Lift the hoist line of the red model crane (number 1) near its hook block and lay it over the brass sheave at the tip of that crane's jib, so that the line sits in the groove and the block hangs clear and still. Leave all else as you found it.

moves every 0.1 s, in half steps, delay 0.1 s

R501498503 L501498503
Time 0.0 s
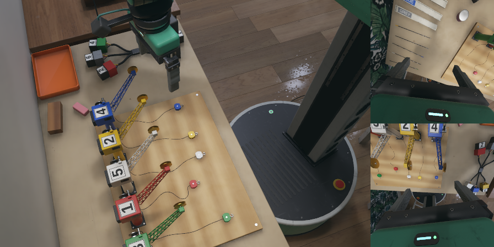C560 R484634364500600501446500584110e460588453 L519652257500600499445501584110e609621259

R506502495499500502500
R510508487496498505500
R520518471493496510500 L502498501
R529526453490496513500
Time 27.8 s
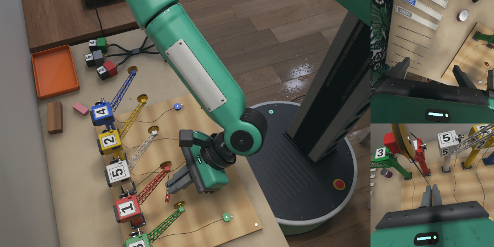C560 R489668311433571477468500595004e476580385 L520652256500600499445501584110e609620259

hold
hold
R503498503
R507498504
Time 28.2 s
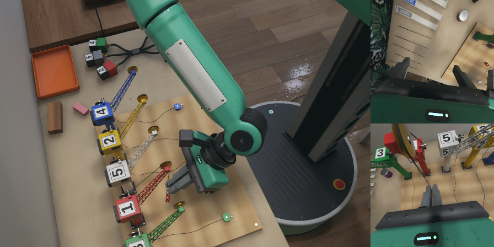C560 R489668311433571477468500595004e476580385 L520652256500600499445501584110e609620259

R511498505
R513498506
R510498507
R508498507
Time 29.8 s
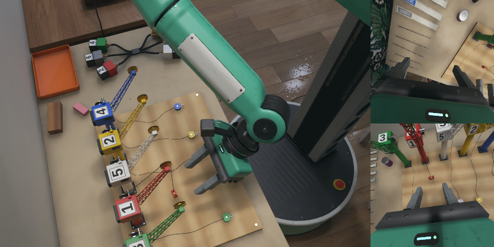C560 R505664316442579480467500595072e476578385 L520652256500600499445501584110e609620259

R539464516508498475500e486494519
R524474510505500483500
R511488505
R503494503501500498500
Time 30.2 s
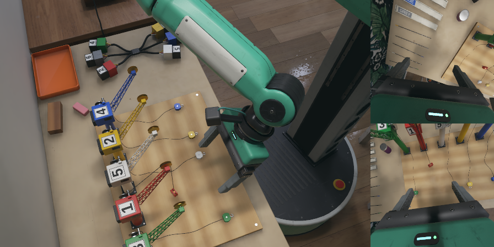C560 R512658319455588484467500594097e474577387 L520652256500600499445501584110e609621259

hold
hold
hold
hold
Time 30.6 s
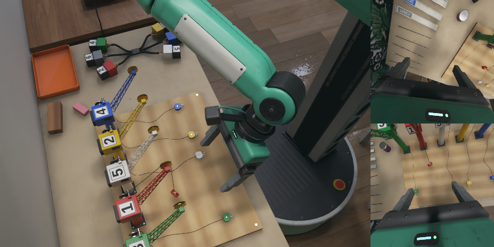C560 R512657319455588484467500594097e474577388 L520652256500600499445501584110e609621259

hold
hold
hold
hold
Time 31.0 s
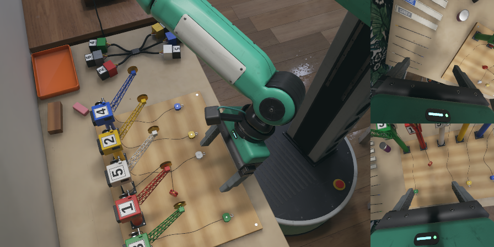C560 R512657319455588484467500594097e474577388 L520652256500600499445501584110e609621259

hold
hold
hold
hold
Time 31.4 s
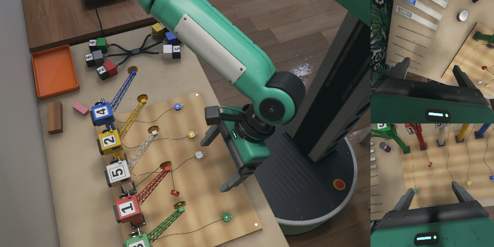C560 R512657319455588484467500594097e474577388 L520652256500600499445501584110e609621259

hold
hold
hold
hold
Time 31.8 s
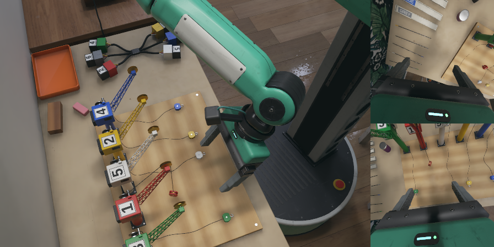C560 R512657319455588484467500594097e474577388 L520652256500600499445501584110e609621259

hold
hold
hold
hold
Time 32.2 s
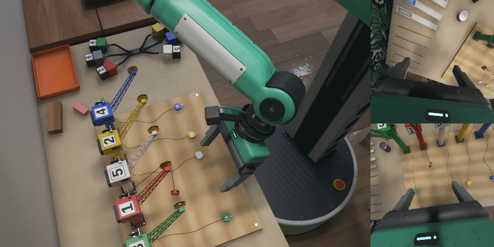C560 R512657319455588484467500594097e474577388 L520652256500600499445501584110e609621259

hold
hold
hold
hold
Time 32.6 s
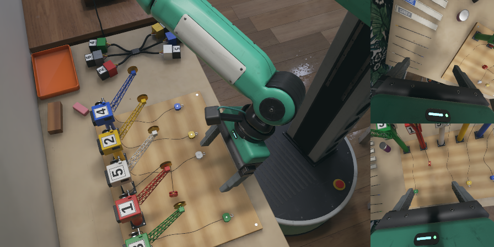C560 R512657319455588484467500594097e474577388 L520652256500600499445501584110e609621259

hold
hold
hold
hold
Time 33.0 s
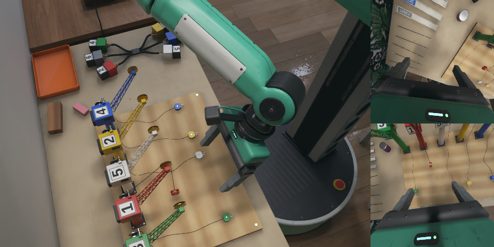C560 R512657319455588484467500594097e474577388 L520652256500600499445501584110e609621259

hold
hold
hold
hold
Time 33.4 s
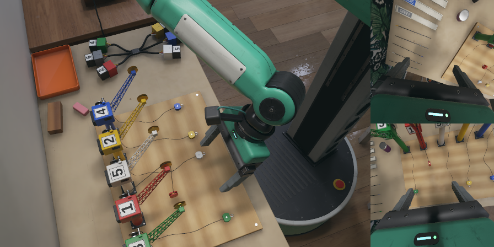C560 R512657319455588484467500594097e474577388 L520652256500600499445501584110e609621259

hold
hold
hold
hold
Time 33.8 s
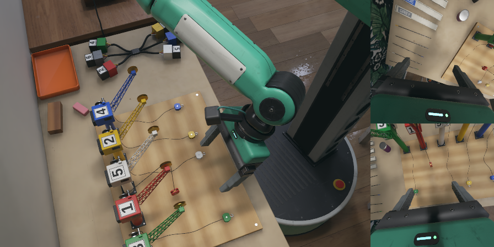C560 R512657319455588484467500594097e474577388 L520652256500600499445501584110e609621259

hold
hold
hold
hold
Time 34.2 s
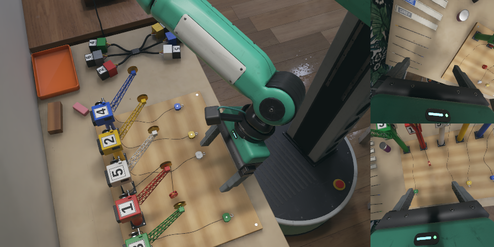C560 R512657319455588484467500594097e474577388 L520652256500600499445501584110e609621259

hold
hold
hold
hold
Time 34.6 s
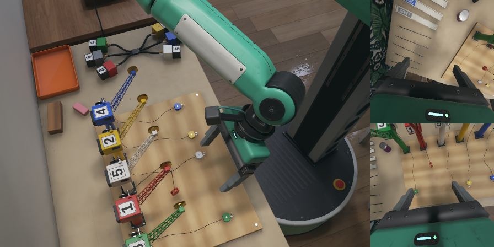C560 R512657319455588484467500594097e474577388 L520652256500600499445501584110e609621259

hold
hold
hold
hold
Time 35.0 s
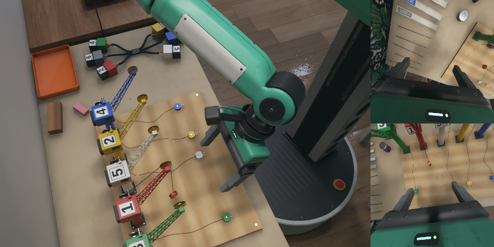C560 R512657319455588484467500594097e474577388 L520652256500600499445501584110e609621259

hold
hold
hold
hold
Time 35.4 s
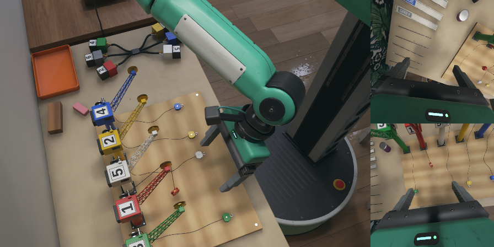C560 R512657319455588484467500594097e474577388 L520652256500600499445501584110e609621259

hold
hold
hold
hold
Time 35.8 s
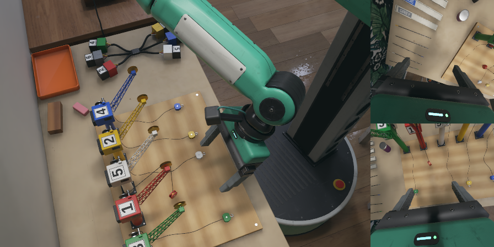C560 R512657319455588484467500594097e474577388 L520652256500600499445501584110e609621259

hold
hold
hold
hold
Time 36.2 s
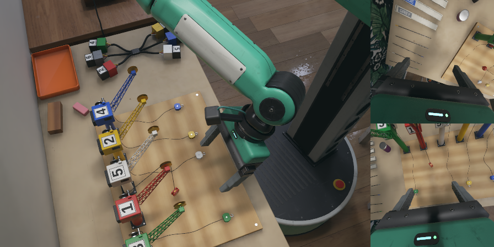C560 R512657319455588484467500594097e474577388 L520652256500600499445501584110e609621259

hold
hold
hold
hold
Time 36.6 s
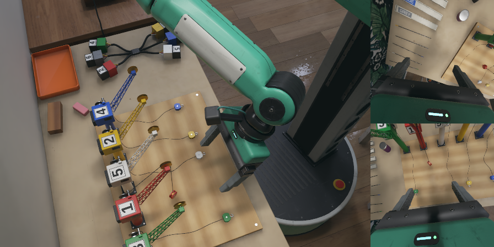C560 R512657319455588484467500594097e474577388 L520652256500600499445501584110e609621259

hold
hold
hold
hold
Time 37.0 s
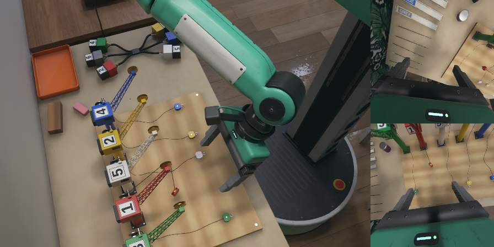C560 R512657319455588484467500594097e474577388 L520652256500600499445501584110e609621259

hold
hold
hold
hold
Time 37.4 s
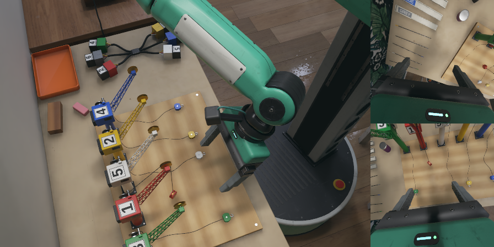C560 R512657319455588484467500594097e474577388 L520652256500600499445501584110e609621259

hold
hold
hold
hold
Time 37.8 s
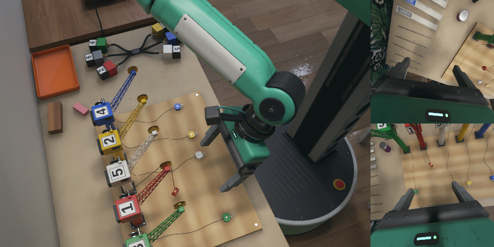C560 R512657319455588484467500594097e474577388 L520652256500600499445501584110e609621259

hold
hold
hold
hold
